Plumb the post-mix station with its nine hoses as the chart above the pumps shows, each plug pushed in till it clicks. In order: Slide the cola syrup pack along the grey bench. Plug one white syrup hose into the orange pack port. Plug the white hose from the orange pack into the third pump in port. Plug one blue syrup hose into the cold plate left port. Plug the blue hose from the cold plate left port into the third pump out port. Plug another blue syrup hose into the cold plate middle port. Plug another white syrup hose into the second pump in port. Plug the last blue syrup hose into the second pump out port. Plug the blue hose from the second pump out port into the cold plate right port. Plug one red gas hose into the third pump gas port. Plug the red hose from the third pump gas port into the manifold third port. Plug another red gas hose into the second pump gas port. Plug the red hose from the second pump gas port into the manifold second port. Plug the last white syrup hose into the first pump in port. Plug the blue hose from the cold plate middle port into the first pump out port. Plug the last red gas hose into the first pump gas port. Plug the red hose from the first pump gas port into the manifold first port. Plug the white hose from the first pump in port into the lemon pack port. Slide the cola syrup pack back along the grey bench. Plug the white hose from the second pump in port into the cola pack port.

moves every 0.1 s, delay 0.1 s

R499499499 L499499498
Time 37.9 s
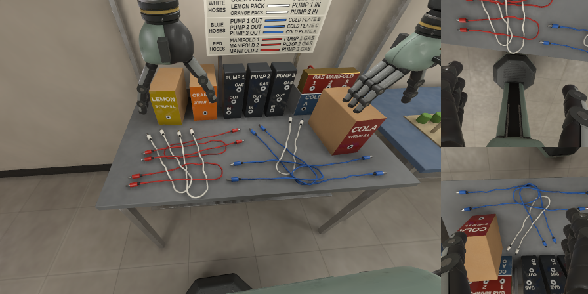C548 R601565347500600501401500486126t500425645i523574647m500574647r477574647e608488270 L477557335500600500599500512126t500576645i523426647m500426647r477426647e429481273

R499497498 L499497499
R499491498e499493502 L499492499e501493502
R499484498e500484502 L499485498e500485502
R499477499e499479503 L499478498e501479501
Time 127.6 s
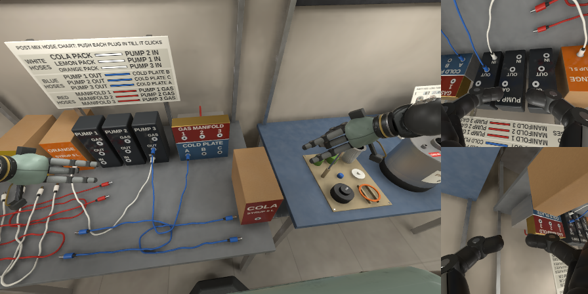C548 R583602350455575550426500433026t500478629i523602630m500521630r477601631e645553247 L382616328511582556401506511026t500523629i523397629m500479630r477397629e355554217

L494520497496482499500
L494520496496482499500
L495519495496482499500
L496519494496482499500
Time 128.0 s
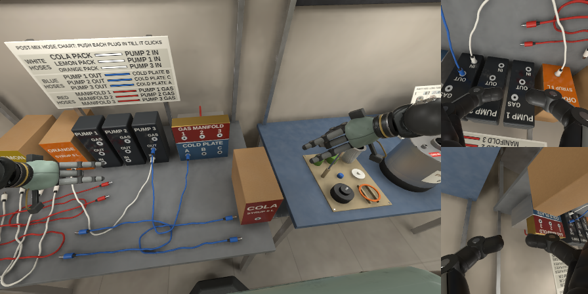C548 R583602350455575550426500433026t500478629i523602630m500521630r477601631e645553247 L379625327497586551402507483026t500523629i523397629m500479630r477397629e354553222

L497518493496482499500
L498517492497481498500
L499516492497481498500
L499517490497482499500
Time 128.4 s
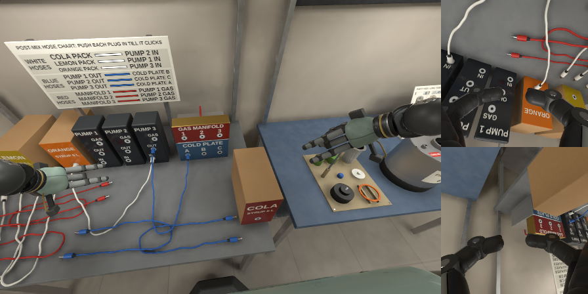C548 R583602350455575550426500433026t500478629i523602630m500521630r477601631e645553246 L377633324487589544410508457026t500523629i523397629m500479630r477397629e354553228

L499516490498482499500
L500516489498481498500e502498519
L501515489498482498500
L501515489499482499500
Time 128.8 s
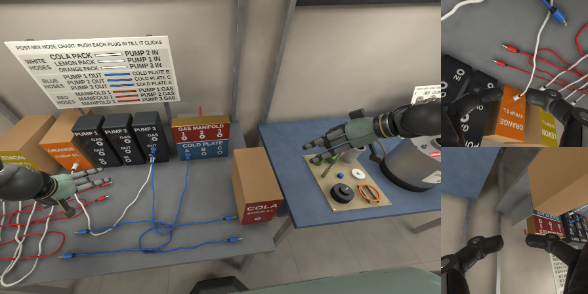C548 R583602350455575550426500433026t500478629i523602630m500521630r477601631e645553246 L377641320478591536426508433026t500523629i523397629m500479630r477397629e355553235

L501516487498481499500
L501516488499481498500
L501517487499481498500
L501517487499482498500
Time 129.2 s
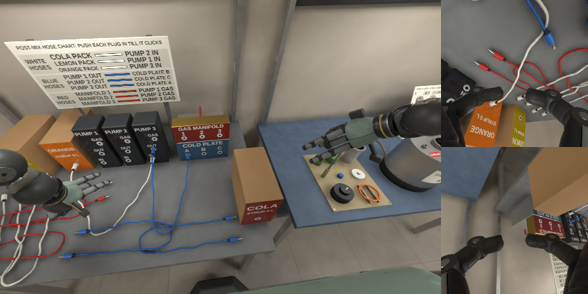C548 R583602350455575550426500433026t500478629i523602630m500521630r477601631e645553246 L377648315471592527448508415026t500523629i523397629m500479630r477397629e356554243

L501516487499482499500
L502514487499482499500
L502514487500481498500
L502513487500481498500
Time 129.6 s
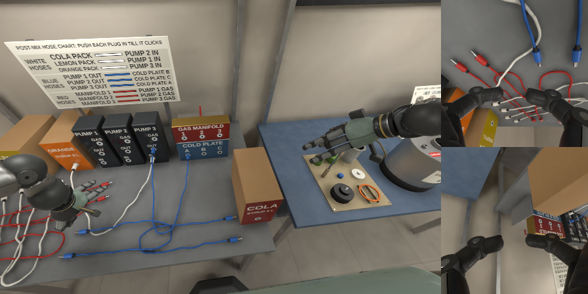C548 R583602350455575550426500433026t500478629i523602630m500521630r477601631e645553246 L378655310467593517473508404026t500523629i523397629m500479630r477397629e358556249

L502514486500482498500e505503512
L500520488500483498500e504504511
L497527490500485498500
L496528492500490499500
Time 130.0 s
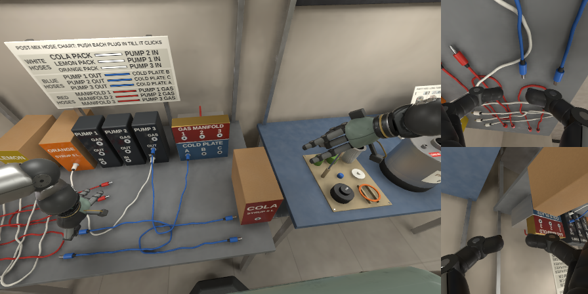C548 R583602350455574550426500433026t500478629i523602630m500521630r477601631e645553246 L378663304467594508500509400026t500523629i523397629m500479630r477397629e359558253

L495523496
L497512498
L499503499
hold
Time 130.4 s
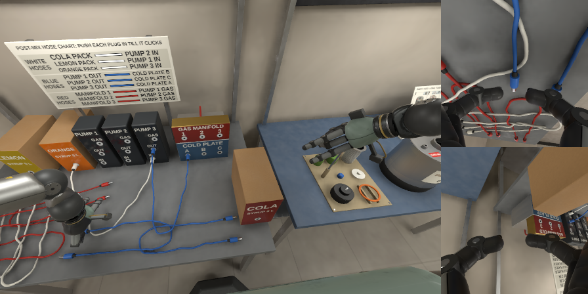C548 R583602350455575550426500433026t500478629i523602630m500521630r477601631e645553246 L377673302467594505509508401026t500523629i523397629m500479630r477397629e360562255

hold
L491506499500498500500t500502500m500498500
L482514499500497500500
L479519499500498499500
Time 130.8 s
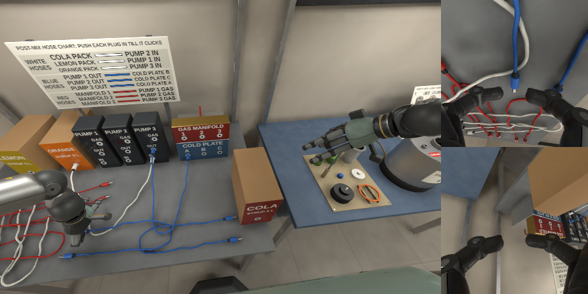C548 R583602350455574550426500433026t500478629i523602630m500521630r477601631e645553246 L375674303467594504510508401026t500523629i523397629m500479630r477397629e360562255

L482521499501498499500
L489519499
L496515499
L500508500
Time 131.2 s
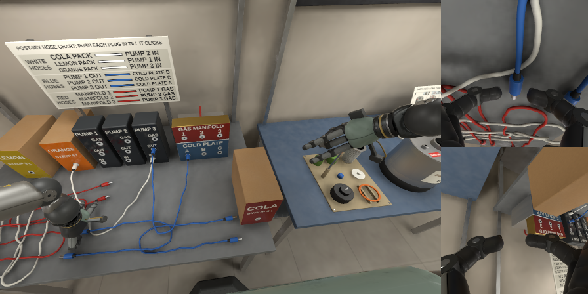C548 R583602350455575550426500433026t500478629i523602630m500521630r477601631e646553246 L368682302467594503513508401030t500524629i523397629m500477630r477397629e360565254

hold
L501500499500500500500
L500500499
hold
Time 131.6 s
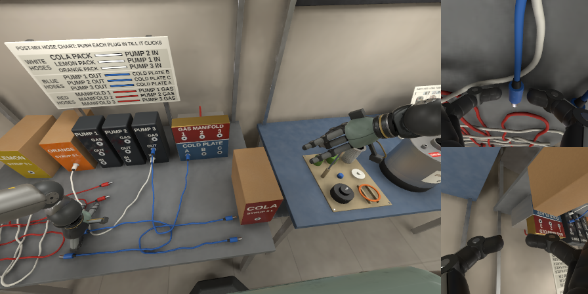C548 R583602350455574550426500433026t500478629i523602630m500521630r477601631e645553246 L368685302467594504513508401029t500524629i523397629m500477630r477397629e360566254

Lt500498500m500501500
Lt500494500m500505500
hold
Lm500505500
Lm500505500
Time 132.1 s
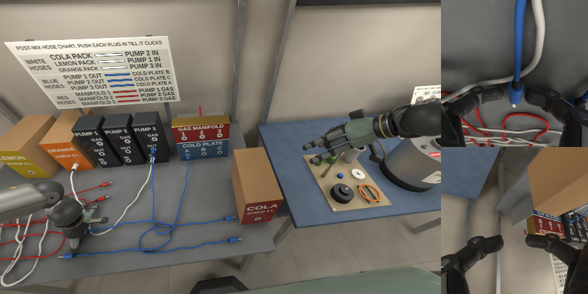C548 R583602350455575550426500433026t500478629i523602630m500521630r477601631e645553246 L368685302467594503513508401022t500520628i523397629m500480630r477397629e360566254

Lt500498500m500505500
Lt500498500m500505500
Lt500497500m500505500
Lt500501500m500501500
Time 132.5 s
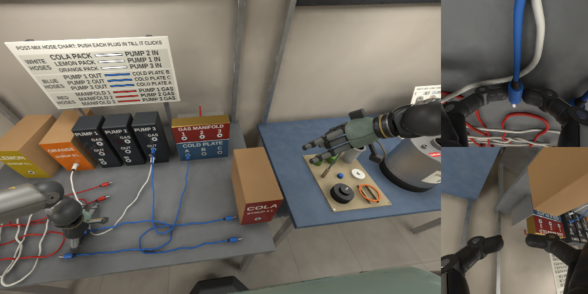C548 R583602350455575550426500433026t500478629i523602630m500521630r477601631e645553246 L368685302467594503513508401015t500518629i523397629m500485630r477397629e360566254

Lt500499499i500502502m500503498r500502502
Lt500497498i500506505m500506496r500506505
Lm500507496
Lt500495498i500506505m500508497r500506505
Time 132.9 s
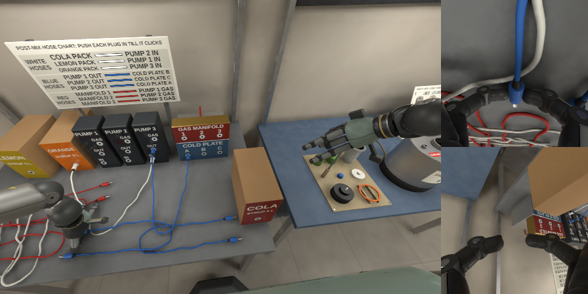C548 R583602350455575550426500433026t500478629i523602630m500521630r477601631e645553246 L368685302467594503513508401013t500518629i523399631m500487630r477399631e360566254

Li500506505r500506505
Lt500494498i500506505r500506505
Li500506505r500507505
Li500507505m500508496
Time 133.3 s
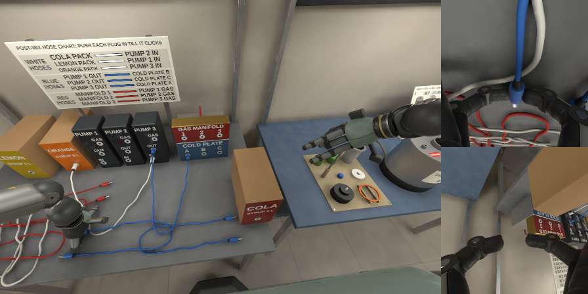C548 R583602350455575550426500433026t500478629i523602630m500521630r477601631e645553246 L368685302467594504513509401012t500517629i523404635m500488630r477406636e360566254

hold
Lr500503502
Lr500504502
hold
L500500497
L499499490t500494497r500505503
L497497483r500506503e496495491
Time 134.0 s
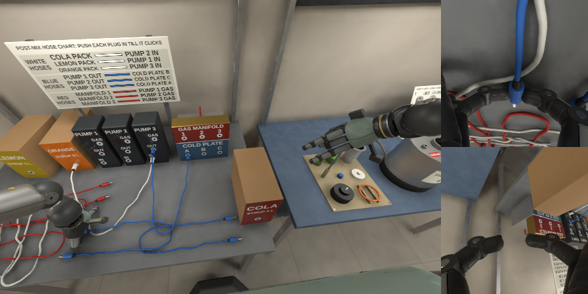C548 R583602350455575550426500433026t500478629i523602630m500521630r477601631e645553246 L368684303467594504513509401012t500517629i523407637m500488630r477412640e360566254

L496498480
L497499482
L497502483i500503502r500504502
L498503486r500504502
